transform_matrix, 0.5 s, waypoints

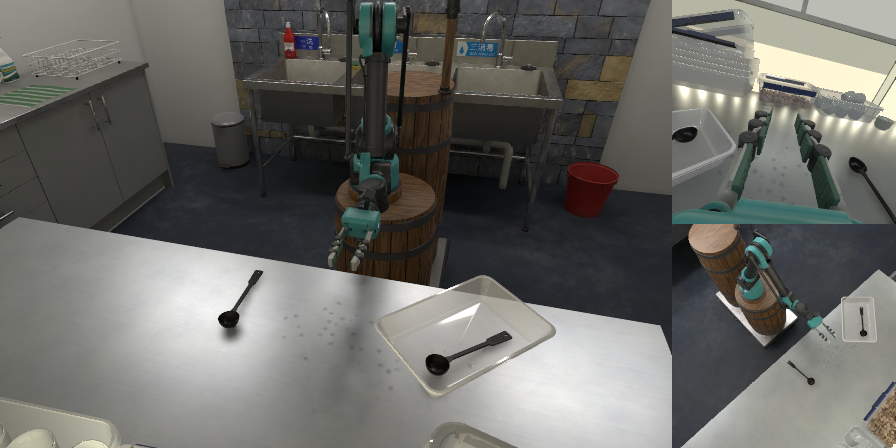R 906 48 169, 100 -2 -4, -2 -100 0, 36. Camera 1651 272 770, -80 -26 -55, -29 96 -3
matrix: 0.045 -0.017 0.999 0.906 0.000 -1.000 -0.017 0.048 0.999 0.001 -0.045 0.169; gripper: 0.036

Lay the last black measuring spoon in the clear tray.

matrix: 0.278 0.134 0.951 0.877 0.035 -0.991 0.129 -0.146 0.960 -0.003 -0.280 0.119
